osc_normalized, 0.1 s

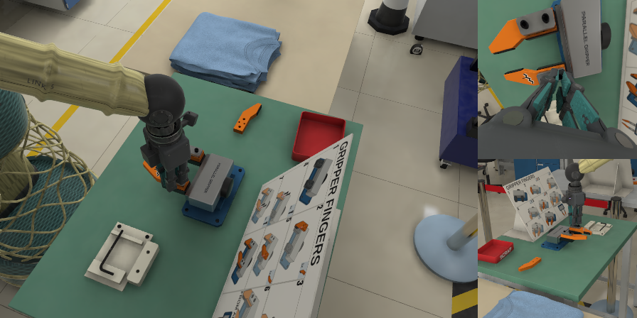R 775 -36 102, 0 -1 -100, 88 -47 0, 8. Camera 1060 -401 787, -21 55 -81, 92 38 2

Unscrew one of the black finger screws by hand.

[0.017, -0.004, 0.002, -0.001, 0.000, 0.325, 0.99]
